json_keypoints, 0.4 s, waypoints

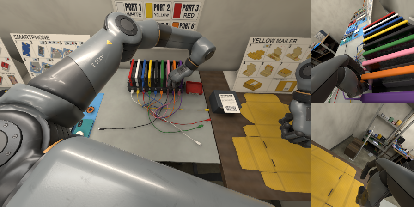R 383 -377 175, 3 -9 -100, -98 -20 -1, 8, tips 18 29 108, 25 64 109, 6 44 75, -13 40 67. L 561 54 92, 8 -2 -100, 64 -76 7, 13, tips 18 -33 123, 25 -62 124, 6 -63 124, -13 -40 66. Base. Head 18 58. Camera 115 22 577, 51 17 -84, 31 -95 0
{"right": {"points": [380.2, -365.8, 294.3, 397.2, -373.8, 175.0, 369.4, -379.5, 174.8], "thumb": [17.5, 28.9, 107.7], "index": [25.5, 63.7, 109.3], "middle": [5.6, 43.9, 74.7], "ring": [-13.1, 40.1, 66.6]}, "left": {"points": [551.0, 56.8, 211.6, 571.5, 41.8, 93.2, 550.3, 66.9, 90.9], "thumb": [17.6, -33.4, 123.1], "index": [24.9, -62.2, 124.4], "middle": [5.6, -63.5, 124.3], "ring": [-13.1, -40.4, 66.0]}, "base": [0.0, 0.0, 0.000], "head": [0.318, 1.005]}

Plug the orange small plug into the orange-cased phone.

{"right": {"points": [380.7, -366.9, 294.2, 397.6, -374.8, 174.8, 369.8, -380.5, 174.6], "thumb": [17.6, 29.0, 107.6], "index": [25.9, 63.7, 109.3], "middle": [5.6, 44.3, 75.1], "ring": [-13.3, 40.2, 65.8]}, "left": {"points": [550.8, 54.5, 215.5, 573.4, 36.8, 97.3, 547.4, 67.6, 94.6], "thumb": [17.9, -25.8, 123.3], "index": [24.7, -62.3, 124.2], "middle": [5.6, -62.1, 124.3], "ring": [-13.2, -40.4, 66.6]}, "base": [-0.1, 0.0, 0.000], "head": [0.319, 1.005]}
